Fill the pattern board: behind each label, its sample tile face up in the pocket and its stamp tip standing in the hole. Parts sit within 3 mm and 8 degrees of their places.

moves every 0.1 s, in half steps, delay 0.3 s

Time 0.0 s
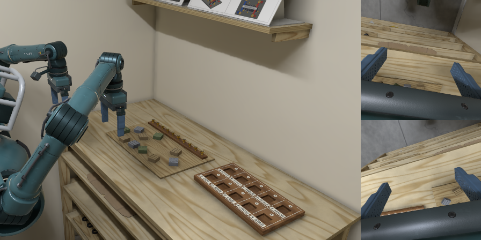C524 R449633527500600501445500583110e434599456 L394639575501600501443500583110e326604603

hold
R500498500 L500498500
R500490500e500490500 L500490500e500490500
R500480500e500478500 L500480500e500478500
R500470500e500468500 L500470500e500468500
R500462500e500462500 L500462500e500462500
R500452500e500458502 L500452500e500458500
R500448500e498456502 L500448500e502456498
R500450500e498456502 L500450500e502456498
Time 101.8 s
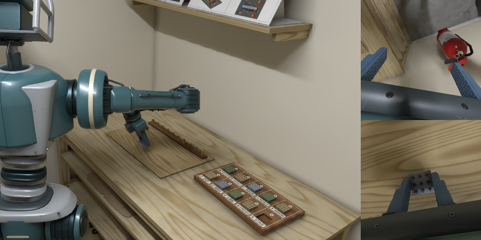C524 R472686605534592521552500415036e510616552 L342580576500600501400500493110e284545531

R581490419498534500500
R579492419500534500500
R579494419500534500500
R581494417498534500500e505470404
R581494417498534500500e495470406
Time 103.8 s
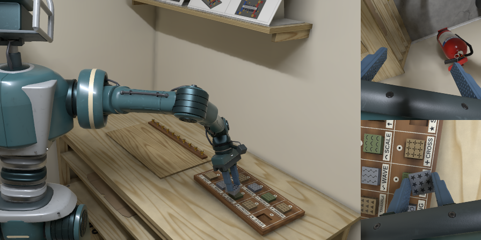C524 R556682519531592475438500422036e509590478 L342580575500600501400500493110e284545531

R561516439498524498500
R549518451498518498500
R532520468500514500500e508526510
R520518480500508500500
R508512492
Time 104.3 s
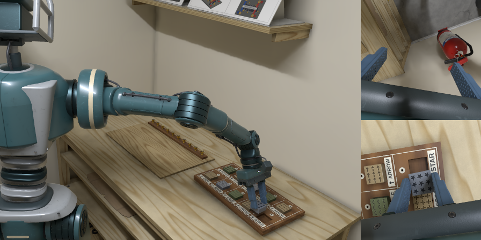C524 R574686501524591467420500440036e511595479 L342580575500600501400500493110e284545531

hold
R500500500
hold
R500500500500502500500
R500502500
R498504498
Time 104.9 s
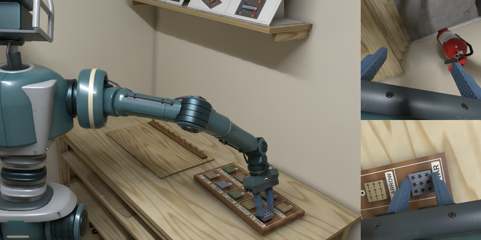C524 R578689497523591466417500444036e512599481 L342580576500600501400500493110e284545531

R498506498
R500506500
R500508500
R500510500
R500510500
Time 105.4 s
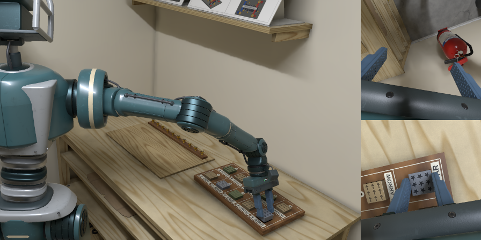C524 R578690497522591466417500445036e512599481 L342580575500600501400500493110e284545531

R500508500
hold
R500502500
hold
hold
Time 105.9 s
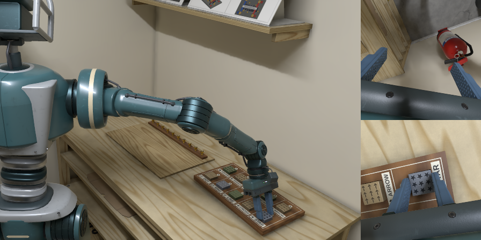C524 R578692497522591466417500445036e513600482 L342580575500600501400500493110e284545531

R500500500500500500511
hold
hold
hold
hold
hold
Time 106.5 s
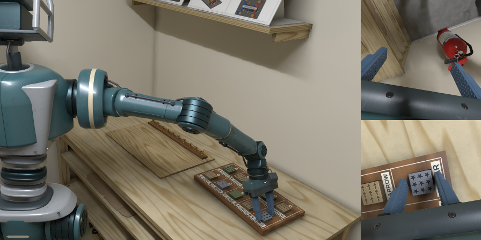C524 R578692497523591466417500445047e513600482 L342580575500600501400500493110e284545531

R500486500
R498470504500498500500
R490462522500492500500
R479462544500486500500
R469468568498478500500e496480498
R461474586498472498478e500486504
R455480597498468498500e504488512
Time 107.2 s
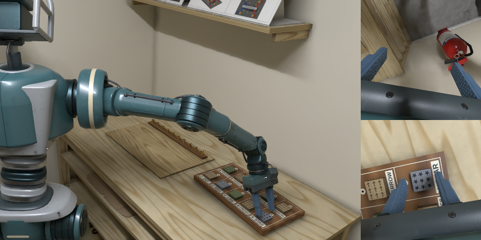C524 R577687499523591466418500443047e512597481 L342580575500600501400500493110e284545531

R451484601498468498500e508494518
R451490603498468498500
R451492603500468498500
R451494605500466500500
R453494603498466500500
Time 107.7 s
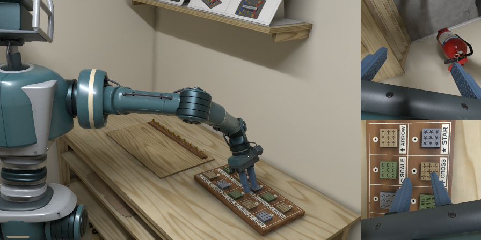C524 R567681521532590472434500425028e512593482 L342580575500600501400500493110e284545531

R451496605498466498500e517518544
R451498603500466498500
R451498603500466498500
R451500605500466498500
R451502605500468496500
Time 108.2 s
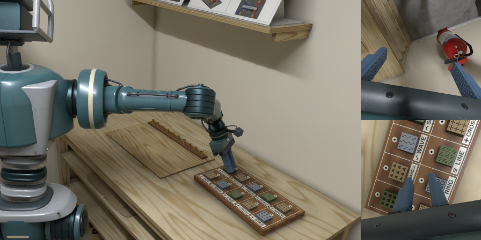C524 R554679548541589482460500408025e516595493 L342580575500600501400500493110e284545531

R451504605500466496500
R451504605500466498500
R451504607500466498500
R451506605500466498500
R451510603500466498500
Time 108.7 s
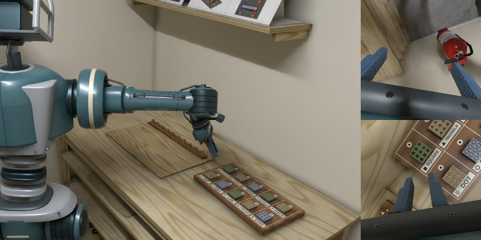C524 R541679576547588495489500401025e520600509 L342580576500600501400500493110e284545531

R453512601502468498500
R455512597502470498500
R459514584502472498500
R467516568502478498500e485512550
R479518546502486498500
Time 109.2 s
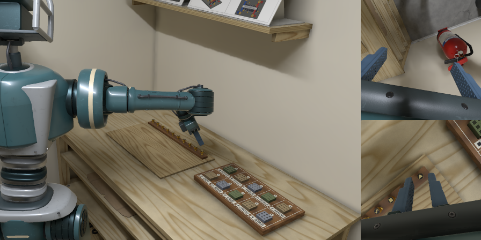C524 R528681603548587509519500402025e518608529 L342580575500600501400500493110e284545531

R488516530502490500500
R494512512500494500500
hold
hold
R500500498
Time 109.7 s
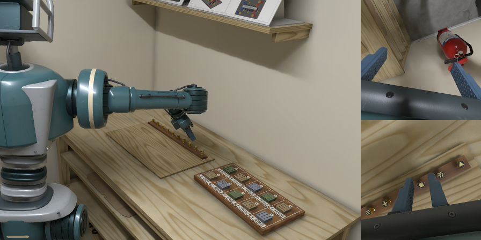C524 R520685619546587518536500407025e515611541 L342580576500600501400500493110e284545531

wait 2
R498512498
R498524498
R498526498
R498520500
R498514500
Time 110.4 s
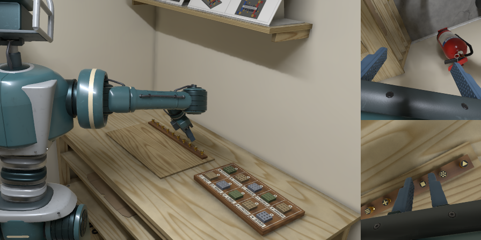C524 R520686619546587519537500407025e515612541 L342580575500600501400500493110e284545531

R500508500500500500482
hold
R500502500
R500502500
hold
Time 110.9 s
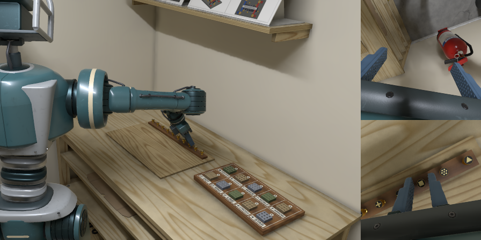C524 R520691619546587519537500407022e514613543 L342580575500600501400500493110e284545531

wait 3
R500488500
R500470500
R504446496
R512436488
R536436466500502500500
